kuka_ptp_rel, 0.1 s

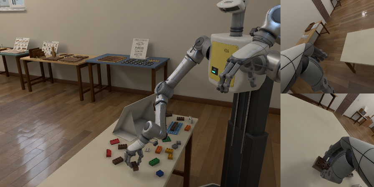R joints 37 19 -78 72 2 -58 89, 624 -42 60, 1 0 -100, 100 -4 1, 26, tips 15 29 134, 26 71 136, 7 71 135, -11 45 61. L joints -3 83 49 140 93 -99 44, 403 451 666, 0 0 -100, -100 0 0, 104, tips 9 10 133, 25 -112 135, 6 -113 135, -11 -113 131. Torso joints 904. Base. Camera 940 1059 917, -29 -89 -34, -95 32 -2

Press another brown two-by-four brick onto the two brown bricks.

R: PTP_REL {A1 -1.15, A2 3.96, A3 0.00, A4 4.58, A5 -0.07, A6 0.95, A7 -1.47}
R: GRIP(10.5)
R: SET_thumb({thumb_x 0.0, thumb_y -1.0, thumb_z 0.0})
R: SET_index({index_x -0.1, index_y 0.1, index_z 1.0})
R: SET_ring({ring_x 0.0, ring_y 1.1, ring_z -0.7})
L: PTP_REL {A1 0.09, A2 0.14, A3 0.05, A4 -0.25, A5 0.15, A6 -0.04, A7 -0.10}
SET_torso({t1 -1.7})
